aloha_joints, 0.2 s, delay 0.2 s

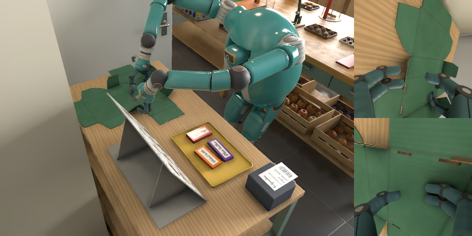R joints 111 63 -109 95 -90 45 38, 588 -204 13, 34 11 -93, -88 -32 -36, 44, tips 0 -31 130, 12 30 131, -12 30 131. L joints 99 34 -77 52 -69 53 -41, 678 -10 63, 25 -55 -80, 21 -78 60, 40, tips 0 31 130, 12 -30 131, -12 -23 125. Torso joints 455. Base. Camera 1040 992 888, -38 -66 -65, -87 48 2
[1.720, 0.588, -1.340, 0.914, -1.204, 0.924, -0.723, 0.32, 0.000, 0.031, 0.130, 0.012, -0.030, 0.131, -0.012, -0.023, 0.125, 1.938, 1.094, -1.908, 1.665, -1.577, 0.788, 0.669, 0.35, 0.000, -0.031, 0.130, 0.012, 0.030, 0.131, -0.012, 0.030, 0.131, 0.455, 0.000, 0.000, 0.000]

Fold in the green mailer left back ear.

[1.819, 0.392, -1.373, 0.661, -1.220, 1.048, -0.783, 0.33, 0.000, 0.031, 0.130, 0.012, -0.030, 0.131, -0.012, -0.026, 0.132, 1.928, 1.089, -1.920, 1.675, -1.617, 0.764, 0.708, 0.41, 0.000, -0.030, 0.129, 0.012, 0.033, 0.133, -0.012, 0.041, 0.135, 0.454, 0.000, 0.000, 0.000]
